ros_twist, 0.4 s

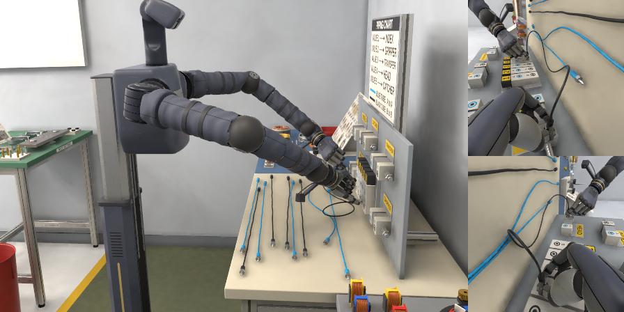R 687 -44 73, 76 6 -64, -7 100 1, 0, tips 15 36 124, 17 57 126, 6 43 71, -10 40 63, -21 39 57. L 689 294 82, 77 -5 -64, 7 100 0, 0, tips 15 -35 124, 16 -56 125, 7 -44 71, -9 -40 64, -21 -39 57. Base. Camera 473 -1475 604, -12 96 -26, 99 11 -3

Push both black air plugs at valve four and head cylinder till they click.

right_twist: {linear: {x: 0.023, y: -0.002, z: 0.002}, angular: {x: -0.02, y: -0.01, z: -0.02}}
right_gripper: {position: 0.000}
right_thumb: {thumb_x: 0.000, thumb_y: 0.000, thumb_z: 0.000}
right_index: {index_x: 0.000, index_y: -0.004, index_z: -0.003}
right_middle: {middle_x: 0.000, middle_y: 0.000, middle_z: -0.007}
right_ring: {ring_x: 0.000, ring_y: 0.000, ring_z: -0.007}
right_little: {little_x: 0.001, little_y: -0.003, little_z: -0.003}
left_twist: {linear: {x: 0.023, y: 0.002, z: 0.001}, angular: {x: 0.00, y: 0.00, z: 0.00}}
left_gripper: {position: 0.000}
left_thumb: {thumb_x: 0.000, thumb_y: 0.000, thumb_z: 0.000}
left_index: {index_x: 0.000, index_y: 0.000, index_z: 0.000}
left_middle: {middle_x: -0.001, middle_y: -0.001, middle_z: -0.011}
left_ring: {ring_x: 0.000, ring_y: -0.001, ring_z: -0.011}
left_little: {little_x: -0.001, little_y: -0.001, little_z: -0.008}
cmd_vel: {linear: {x: -0.001, y: 0.000}, angular: {z: 0.000}}
